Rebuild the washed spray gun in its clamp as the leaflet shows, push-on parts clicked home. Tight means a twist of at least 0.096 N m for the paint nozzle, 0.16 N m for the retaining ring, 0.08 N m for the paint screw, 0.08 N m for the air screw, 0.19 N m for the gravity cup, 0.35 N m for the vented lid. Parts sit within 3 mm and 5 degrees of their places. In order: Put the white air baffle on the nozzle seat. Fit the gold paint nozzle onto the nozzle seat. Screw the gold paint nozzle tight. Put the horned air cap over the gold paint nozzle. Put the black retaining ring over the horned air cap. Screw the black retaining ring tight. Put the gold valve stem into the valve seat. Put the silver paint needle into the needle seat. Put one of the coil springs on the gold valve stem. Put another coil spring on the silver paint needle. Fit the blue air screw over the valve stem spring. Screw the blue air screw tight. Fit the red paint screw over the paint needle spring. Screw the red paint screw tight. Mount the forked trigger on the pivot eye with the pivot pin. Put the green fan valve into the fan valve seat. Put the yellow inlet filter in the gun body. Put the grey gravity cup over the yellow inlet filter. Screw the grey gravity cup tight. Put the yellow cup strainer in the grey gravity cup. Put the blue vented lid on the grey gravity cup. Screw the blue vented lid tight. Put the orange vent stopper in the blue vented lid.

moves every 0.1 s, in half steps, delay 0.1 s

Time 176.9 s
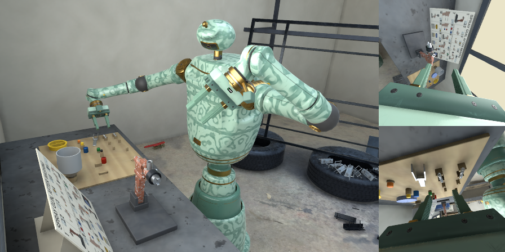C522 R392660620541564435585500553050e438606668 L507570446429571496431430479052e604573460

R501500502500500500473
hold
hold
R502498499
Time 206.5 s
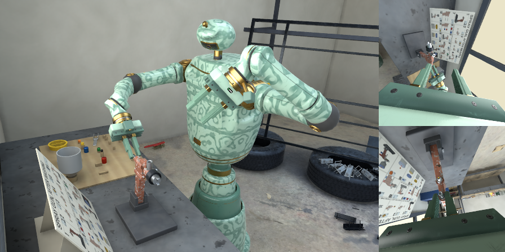C522 R460625478541564435585500553015e437586588 L507570446429571496431430479052e604573460

R486510525
R489512522
hold
R499500503
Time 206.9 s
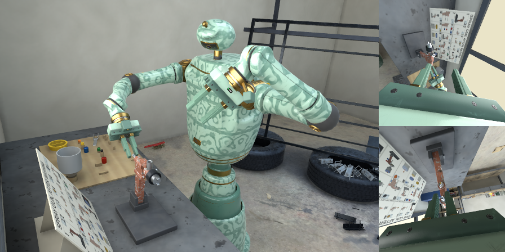C522 R457627483541564435585500553015e434588592 L507570447429571496431430479052e604573460

hold
R501500502500500500485
hold
hold
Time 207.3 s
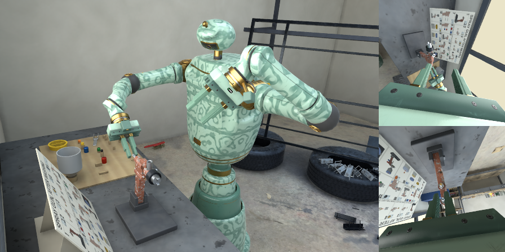C522 R457627483541564435585499553007e434588592 L507570446429571496431430479052e604573460

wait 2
R504498495
R508498489
R510498485
R510500485
